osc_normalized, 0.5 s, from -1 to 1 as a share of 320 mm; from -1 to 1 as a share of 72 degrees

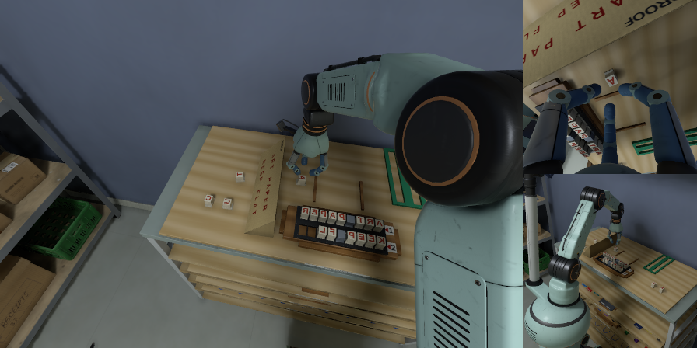R 516 190 952, 0 0 -100, 62 -79 0, 30, tips 0 -23 146, 20 12 146, -20 12 146. Base. Camera 49 225 1489, 61 12 -78, 20 -98 0

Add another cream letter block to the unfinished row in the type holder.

[0.022, 0.008, -0.008, -0.003, -0.001, -0.020, 0.57, 0.000, 0.000, 0.000, 0.000, 0.000, 0.000, 0.000, 0.000, 0.000, 0.000, 0.000, 0.000]
